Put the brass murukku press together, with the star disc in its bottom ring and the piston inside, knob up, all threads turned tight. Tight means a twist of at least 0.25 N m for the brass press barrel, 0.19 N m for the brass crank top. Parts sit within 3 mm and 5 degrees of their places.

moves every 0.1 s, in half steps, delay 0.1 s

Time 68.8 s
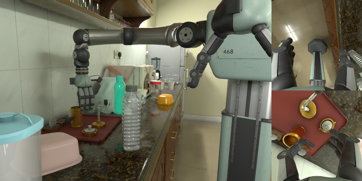C509 R440550485502600497556496417072t500455645i523543646m500544647r477544647e492463534 L545505339500600500421500562126t500576645i523426647m500426647r477426647e619418355

R486486526501464501500e498438484
R467476546502430504500e499396469
R453474560502410504500e499408463
R452486562500408503500e495452468
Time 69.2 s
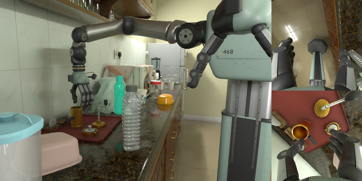C509 R434547492501600499582498443072t500455645i523543646m500544647r477544647e492450531 L545505340500600500421500562126t500576645i523426647m500426647r477426647e619418355

R462506552500418503500e491478472
R477524530500436503500e490498479
R490524516500458503500e491504486
Re496504493
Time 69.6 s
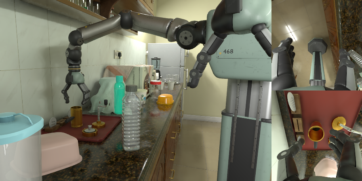C509 R426550501501600500600499495072t500455645i523543646m500544647r477544647e491444525 L545505340500600500421500562126t500576645i523426647m500426647r477426647e619418355

hold
R506496500501500501500
hold
hold
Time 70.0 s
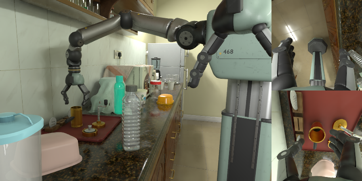C509 R426550501500600500600500499072t500455645i523543646m500544647r477544647e491444525 L545505339500600500421500562126t500576645i523426647m500426647r477426647e619418355

R506508503
R507520504499502501500
R507530504
R506536503t500501500i500499500
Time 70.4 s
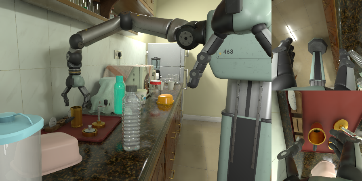C509 R426554502500600500600500498072t500455645i523543646m500544647r477544647e490446525 L545505339500600500421500562126t500576645i523426647m500426647r477426647e619418355

R504532501t500504500i500496500m500497500r500496500
R503524500t500505500i500495500m500496500r500495500
R503512500t500505500i500495500m500496500r500495500
Rt500505500i500495500m500495500r500495500
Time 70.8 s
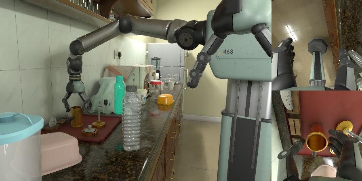C509 R426561502500600500600500498066t500458645i523540646m500542647r477540647e489449525 L545505340500600500421500562126t500576645i523426647m500426647r477426647e619418355

Rt500505500i500495500m500495500r500495500
Rt500505500i500495500m500495500r500495500
Rt500505500i500495500m500495500r500495500
Rt500505500i500495500m500495500r500495500
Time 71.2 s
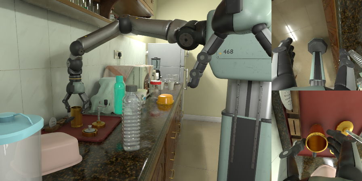C509 R426561502500600500600500498055t500463645i523534647m500536647r477534647e489450525 L545505340500600500421500562126t500576645i523426647m500426647r477426647e619418355

Rt500499500i500495500m500494500r500495500
Rt500499500i500495500m500499500r500495500
Ri500495500r500495500
Ri500495500r500495500
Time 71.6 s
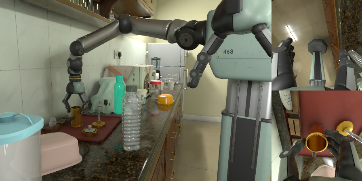C509 R426561502500600500600500498055t500463645i523528647m500535647r477528647e489450525 L545505340500600500421500562126t500576645i523426647m500426647r477426647e619418355

Ri500495500r500495500
Ri500495500r500495500
Rt500507499i500498499m500496499r500497499
Rt500518496i500493498m500491498r500493498
Rt500528492i500488496m500486497r500488496
Rt500529491i500486496m500485497r500486496
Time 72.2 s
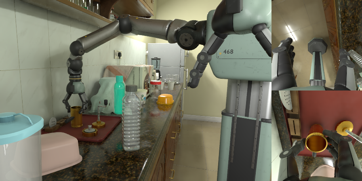C509 R426561502500600500600500498052t500464645i523525646m500534647r477525647e489450525 L545505340500600500421500562126t500576645i523426647m500426647r477426647e619418355

Rt500529491i500485495m500483496r500484495
Rt500528491
hold
Ri500485496
R507494501
hold
R504494501
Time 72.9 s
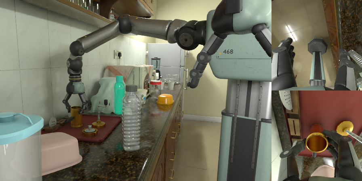C509 R426561502500600500600500498050t500466645i523524646m500533647r477525646e489450525 L545505340500600500421500562126t500576645i523426647m500426647r477426647e619418355

hold
R504492501500496500500
R508480497500480500500
R515470493500460500500
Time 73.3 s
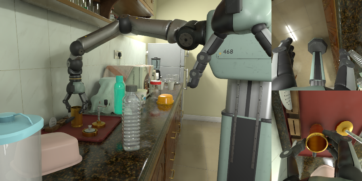C509 R427561502500600500600500500050t500466645i523524646m500533647r477525646e489450525 L545505340500600500421500562126t500576645i523426647m500426647r477426647e619418355

R528462482500432500500
R540460475500410500500
R546462469500400500500
R550468468500396500500
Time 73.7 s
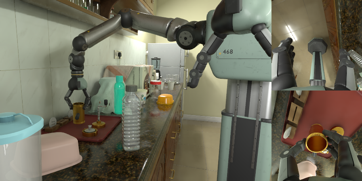C509 R431554498500600500589500546050t500466645i523524646m500533647r477525646e491441524 L545505340500600500421500562126t500576645i523426647m500426647r477426647e619418355

R550472468499394499500
R549474466499396499500
R549474466500396500500
R549476466501398499500
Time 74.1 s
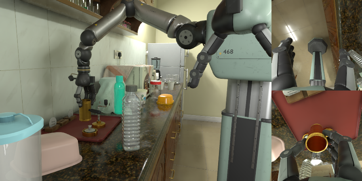C509 R443548489500600500518500598050t500466645i523524646m500533647r477525646e496425518 L545505340500600500421500562126t500576645i523426647m500426647r477426647e619418355

R550478465501398499500
R549482466500400500500
R540492472499412499500
R531502482500434497500
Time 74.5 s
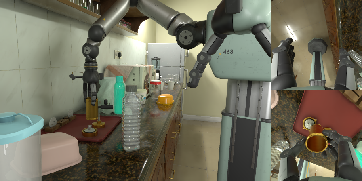C509 R453545482499600501445499583050t500466645i523524646m500533647r477525646e499416511 L545505339500600500421500562126t500576645i523426647m500426647r477426647e619418355

R517502491500464500500
hold
hold
hold
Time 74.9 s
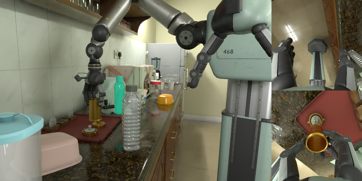C509 R455546480499600501427499568050t500466645i523524646m500533647r477525646e500415509 L545505340500600500421500562126t500576645i523426647m500426647r477426647e619418355

hold
R506496500501500499500
R503496500
hold
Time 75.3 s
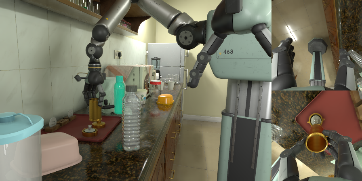C509 R456546480500600501427499569050t500466645i523524646m500533647r477525646e499415509 L545505340500600500421500562126t500576645i523426647m500426647r477426647e619418355

R503496500
hold
hold
R503496500
R496500493500494500500
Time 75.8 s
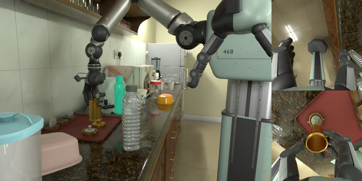C509 R455546480500600501427499569050t500466645i523524646m500533647r477525646e499415508 L545505340500600500421500562126t500576645i523426647m500426647r477426647e619418355

R488504483500488500500
R480508475499484499500
R478514474499482499500
R484524482500484500500
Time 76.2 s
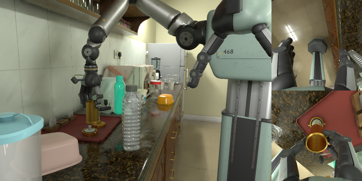C509 R452548475500600501421500561050t500466645i523524646m500533647r477525646e497417505 L545505340500600500421500562126t500576645i523426647m500426647r477426647e619418355

R494532492500490500500
R500530497
R503524500
R504518501
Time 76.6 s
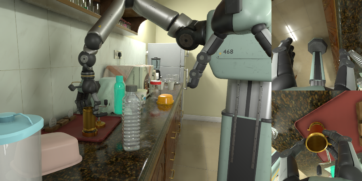C509 R450556474501600501417500556050t500466645i523524646m500533647r477525646e492424501 L545505340500600500421500562126t500576645i523426647m500426647r477426647e619418355

R503512500
hold
hold
R503498500499536501500
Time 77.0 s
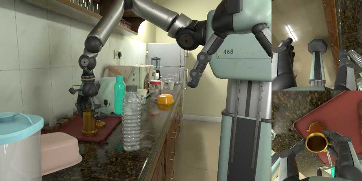C509 R450558474501600501417500556050t500466645i523524646m500533646r477524646e491425501 L545505340500600500421500562126t500576645i523426647m500426647r477426647e619418355

R503498500499572501500
R503498500500594500500
R503498500500602500500
R503498500500606500500
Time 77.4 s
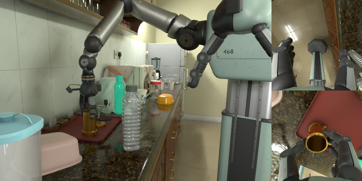C509 R450558474501600500468500595050t500466645i523524646m500533646r477524646e490429508 L545505340500600500421500562126t500576645i523426647m500426647r477426647e619418355

R503498500500608500500
R503498500500606500500
R503498500499608501500
R503498500499608501500
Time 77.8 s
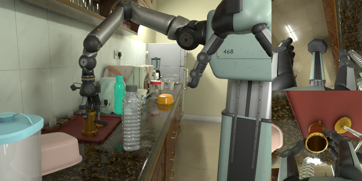C509 R450558474501600499539500592050t500466644i523524646m500533646r477524646e490434514 L545505340500600500421500562126t500576645i523426647m500426647r477426647e619418355

R503498500500606500500
R503498500500606500500
R504498498500606500500
R504498498500606500500
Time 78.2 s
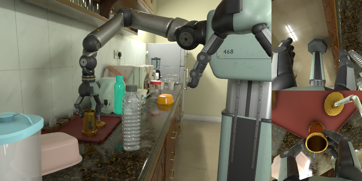C509 R450558474500600499593500536050t500466645i523524646m500533646r477524646e490442521 L545505340500600500421500562126t500576645i523426647m500426647r477426647e619418355

R504500501500608500500
R504500501499608501500
R504498498499608501500
R504500498500608500500
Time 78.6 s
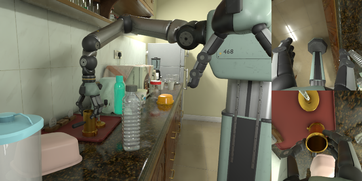C509 R450558474499600499590500457050t500466645i523524646m500533646r477524646e490449526 L545505340500600500421500562126t500576645i523426647m500426647r477426647e619418355

R504500501500608500500
R503500500500608500500
R503500500500608500500
R503500500500608500500
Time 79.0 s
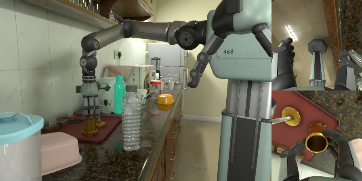C509 R450558474499600500529500404050t500466645i523524646m500533646r477524646e490455528 L545505340500600500421500562126t500576645i523426647m500426647r477426647e619418355

R503500500500606500500
R503500500500606500500
R503500500500604500500
R503500500500606500500
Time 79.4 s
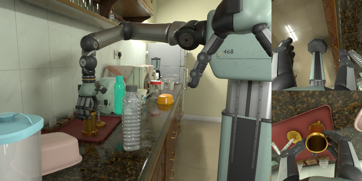C509 R450558473500600500443500418050t500466645i523524646m500533646r477524646e490458529 L545505340500600500421500562126t500576645i523426647m500426647r477426647e619418355

R503500500501606501500
R501500501500598500500
R501500501500582500500
R501500501500550500500
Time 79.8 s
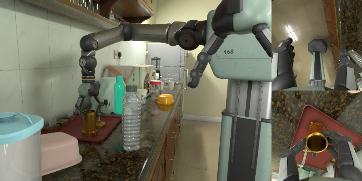C509 R450558473500600500405500470050t500465645i523524646m500533646r477524646e489459529 L545505340500600500421500562126t500576645i523426647m500426647r477426647e619418355

R501500501500518500500
hold
hold
R503490503
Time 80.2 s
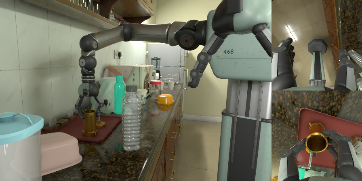C509 R450558473500600500401500485050t500465645i523524646m500533646r477524646e489459529 L545505340500600500421500562126t500576645i523426647m500426647r477426647e619418355

R503482503501492501500
R503482497501464501500e497474489
R506486494500432500500e494466480
R506490494500410500500e495468482
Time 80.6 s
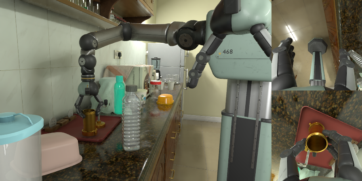C509 R449557473500600501409500459050t500466645i523524646m500533646r477524646e489457528 L545505340500600500421500562126t500576645i523426647m500426647r477426647e619418355

R506492494500400500500
R503492494500396500500
R503492497500396500500
R503492497500396500500
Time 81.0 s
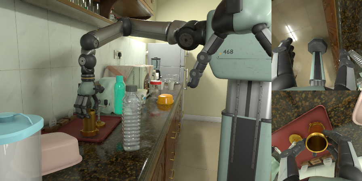C509 R450557471500600501464500407050t500466645i523524646m500533646r477524646e489452525 L545505339500600500421500562126t500576645i523426647m500426647r477426647e619418355

R504490496499396501500
R504492498499396501500
R503492500501396501500
R504492501501396501500e498480484
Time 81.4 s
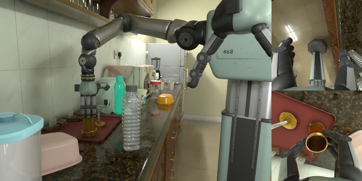C509 R450557471499600500532500405050t500466645i523524646m500533646r477524646e489448524 L545505340500600500421500562126t500576645i523426647m500426647r477426647e619418355

R504492501500396500500e500486492
R503494503500396500500e498480484
R503494503499398501500
R504492501499398501500
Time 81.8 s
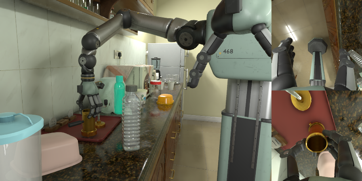C509 R450557471500600499594500465050t500466645i523524646m500533646r477524646e489442521 L545505340500600500421500562126t500576645i523426647m500426647r477426647e619418355

R504490501500394500500
R503492500501396501500
R503494500500396500500e499468463
R503492500500398500500
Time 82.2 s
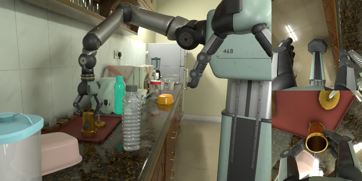C509 R450557471500600500594500534050t500466645i523524646m500533646r477524646e489437517 L545505340500600500421500562126t500576645i523426647m500426647r477426647e619418354

R503492503499396501500
R504492501499396501500
R504492501500396500500
R503492500500394500500
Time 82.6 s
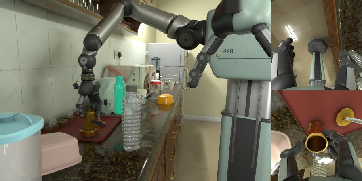C509 R450557471500600500532500595050t500466645i523524646m500533646r477524646e490429508 L545505340500600500421500562126t500576645i523426647m500426647r477426647e619418355

R503494500500396500500
R503494500500396500500e503478450
R504494501500398500500
R503492500500404500500
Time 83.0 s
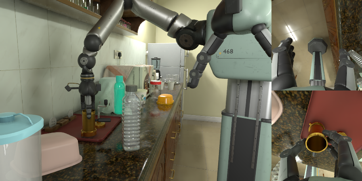C509 R450557471501600500463500593050t500466645i523524646m500533646r477524646e491425501 L545505340500600500421500562126t500576645i523426647m500426647r477426647e619418355

R503494500500422500500
R503504503500452500500
R504512501500490500500
R503508503500536500500
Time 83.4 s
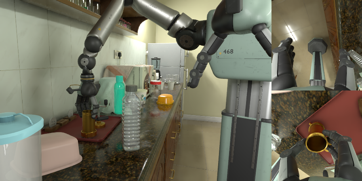C509 R450558471500600500425500566050t500466645i523524646m500533646r477524646e491423494 L545505339500600500421500562126t500576645i523426647m500426647r477426647e619418355

R504502501500572500500
R503502503500598500500
R503502503500608500500
R504502501500614500500
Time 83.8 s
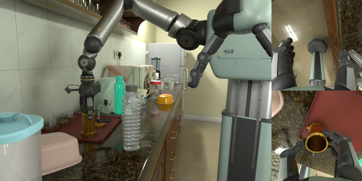C509 R449559471500600500482500598050t500466644i523524646m500533646r477524646e490427502 L545505340500600500421500562126t500576645i523426647m500426647r477426647e619418355

R504502501500614500500
R504502501500616500500
R504502501500612500500
R506502503500612500500
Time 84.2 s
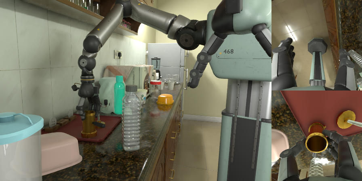C509 R449559471500600500553500585050t500466644i523524646m500533646r477524646e489432509 L545505340500600500421500562126t500576645i523426647m500426647r477426647e619418355

R506502503499614501500
R504502501500614500500
R504502501500612500500
R504502501500614500500
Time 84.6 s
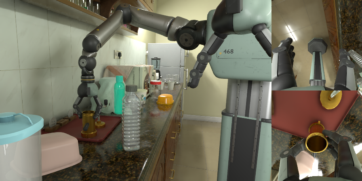C509 R449559471499600499600501506050t500466644i523524646m500533646r477524646e489441518 L545505340500600500421500562126t500576645i523426647m500426647r477426647e619418355

R504502501500614500500
R504502501500614500500e497520509
R504502501499612501500
R504502501500614500500
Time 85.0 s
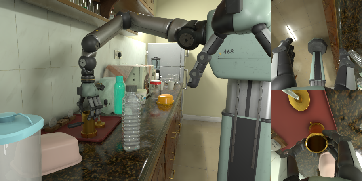C509 R449559471499600500578500438050t500466644i523524646m500533646r477524646e488445521 L545505340500600500421500562126t500576645i523426647m500426647r477426647e619418355

R504502501500616500500
R504502501500614500500
R504502501500612500500
R504502501500614500500
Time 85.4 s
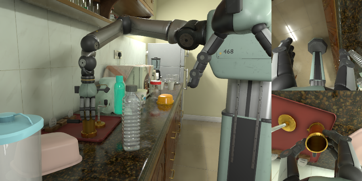C509 R449559471499600500505500400050t500466644i523524646m500533646r477524646e488451524 L545505340500600500421500562126t500576645i523426647m500426647r477426647e619418355

R504502501500616500500
R504502501500614500500
R504502501500614500500
R504502501500612500500
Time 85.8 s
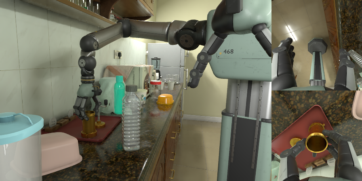C509 R449559471499600500420500439050t500466644i523524646m500533646r477524646e488455525 L545505340500600500421500562126t500576645i523426647m500426647r477426647e619418355

R504502501500610500500
R504502501500604500500
R504502501500590500500
R504502501500554500500
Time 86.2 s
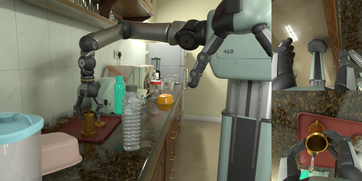C509 R449559471500600500401500510050t500466644i523524646m500533646r477524646e488457526 L545505340500600500421500562126t500576645i523426647m500426647r477426647e619418355

hold
R504502501500504500500
hold
R504500501
R504490501
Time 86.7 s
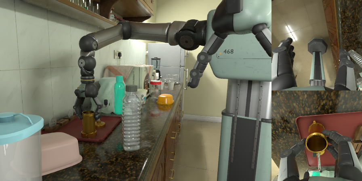C509 R449559471500600500402500518050t500466644i523524646m500533646r477524646e488457526 L545505340500600500421500562126t500576645i523426647m500426647r477426647e619418355

R504482501501494499500
R506480500500464500500
R506486500500428500500
R507490501500404500500
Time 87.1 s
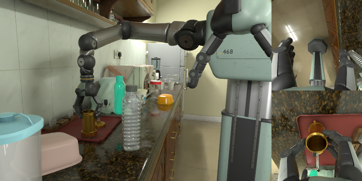C509 R449557471500600500400500499050t500466644i523524646m500533646r477524646e489457526 L545505339500600500421500562126t500576645i523426647m500426647r477426647e619418355

R504490501500394500500e497492492
R504492501500390500500e497494492
R503494503500386500500e498482490
R501494501500388500500
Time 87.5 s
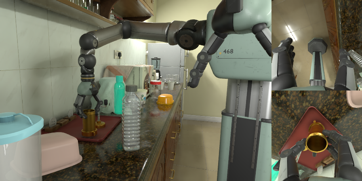C509 R450557471500600501431500427050t500466644i523524646m500533646r477524646e489455526 L545505340500600500421500562126t500576645i523426647m500426647r477426647e619418355

R504492501501388501500t500528492i500484495
R507492501501388501500
R504492501500390500500
R503492503500388500500
